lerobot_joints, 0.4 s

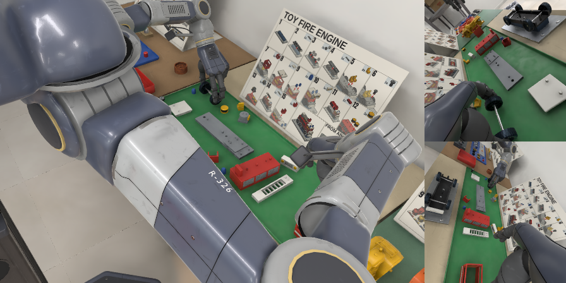R joints 78 81 -102 94 112 -55 -57, 441 -288 191, 0 0 -100, 47 89 0, 96, tips 15 -9 124, 24 101 126, 6 103 125, -10 40 66, -22 39 60. L joints 20 58 -26 17 58 -87 -114, 573 245 44, 0 1 -100, 10 99 1, 76, tips 15 -4 125, 23 -96 126, 6 -95 125, -10 -42 56, -22 -41 51. Torso joints 692. Base. Camera -5 -564 748, 43 59 -68, 81 -58 1
{"right_j1.pos": 78.0, "right_j2.pos": 81.5, "right_j3.pos": -101.6, "right_j4.pos": 94.0, "right_j5.pos": 111.7, "right_j6.pos": -54.9, "right_j7.pos": -57.2, "right_grip.pos": 100, "right_thumb_x.pos": 15.0, "right_thumb_y.pos": -8.9, "right_thumb_z.pos": 123.7, "right_index_x.pos": 23.8, "right_index_y.pos": 101.1, "right_index_z.pos": 125.9, "right_middle_x.pos": 6.2, "right_middle_y.pos": 102.7, "right_middle_z.pos": 125.4, "right_ring_x.pos": -9.6, "right_ring_y.pos": 40.3, "right_ring_z.pos": 65.7, "right_little_x.pos": -21.6, "right_little_y.pos": 38.8, "right_little_z.pos": 59.8, "left_j1.pos": 19.7, "left_j2.pos": 58.4, "left_j3.pos": -26.1, "left_j4.pos": 16.7, "left_j5.pos": 57.7, "left_j6.pos": -87.2, "left_j7.pos": -114.1, "left_grip.pos": 79, "left_thumb_x.pos": 15.2, "left_thumb_y.pos": -4.3, "left_thumb_z.pos": 124.9, "left_index_x.pos": 23.4, "left_index_y.pos": -96.1, "left_index_z.pos": 126.1, "left_middle_x.pos": 6.4, "left_middle_y.pos": -94.8, "left_middle_z.pos": 125.2, "left_ring_x.pos": -9.9, "left_ring_y.pos": -41.9, "left_ring_z.pos": 56.0, "left_little_x.pos": -21.9, "left_little_y.pos": -41.5, "left_little_z.pos": 50.9, "t1.pos": 692.5, "forward.pos": 0.0, "left.pos": 0.0, "turn_left.pos": 0.0}

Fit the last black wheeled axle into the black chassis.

{"right_j1.pos": 78.0, "right_j2.pos": 81.4, "right_j3.pos": -101.6, "right_j4.pos": 94.0, "right_j5.pos": 111.7, "right_j6.pos": -54.9, "right_j7.pos": -57.2, "right_grip.pos": 99, "right_thumb_x.pos": 15.0, "right_thumb_y.pos": -8.9, "right_thumb_z.pos": 123.7, "right_index_x.pos": 23.9, "right_index_y.pos": 102.6, "right_index_z.pos": 125.7, "right_middle_x.pos": 6.2, "right_middle_y.pos": 103.2, "right_middle_z.pos": 125.3, "right_ring_x.pos": -9.6, "right_ring_y.pos": 40.3, "right_ring_z.pos": 65.5, "right_little_x.pos": -21.5, "right_little_y.pos": 38.8, "right_little_z.pos": 59.8, "left_j1.pos": 26.4, "left_j2.pos": 43.6, "left_j3.pos": -26.2, "left_j4.pos": 48.4, "left_j5.pos": 54.3, "left_j6.pos": -90.8, "left_j7.pos": -93.0, "left_grip.pos": 64, "left_thumb_x.pos": 15.1, "left_thumb_y.pos": -16.2, "left_thumb_z.pos": 124.9, "left_index_x.pos": 23.4, "left_index_y.pos": -94.5, "left_index_z.pos": 127.0, "left_middle_x.pos": 6.4, "left_middle_y.pos": -85.8, "left_middle_z.pos": 125.2, "left_ring_x.pos": -10.7, "left_ring_y.pos": -43.4, "left_ring_z.pos": 55.4, "left_little_x.pos": -21.5, "left_little_y.pos": -41.3, "left_little_z.pos": 51.0, "t1.pos": 692.5, "forward.pos": 0.0, "left.pos": 0.0, "turn_left.pos": 0.0}
